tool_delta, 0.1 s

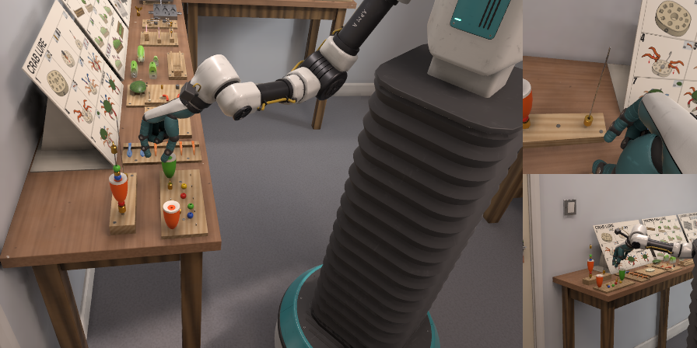R -175 592 783, -11 94 -33, -95 -1 30, 13, tips 15 27 125, 16 66 126, 7 44 74, -10 40 66, -21 39 59. Base. Camera 691, 6 62 78, 100 -10 0

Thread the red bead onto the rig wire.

R501464504495500517501t500501500i500500500m500500500r500500500l500500499 B500500500
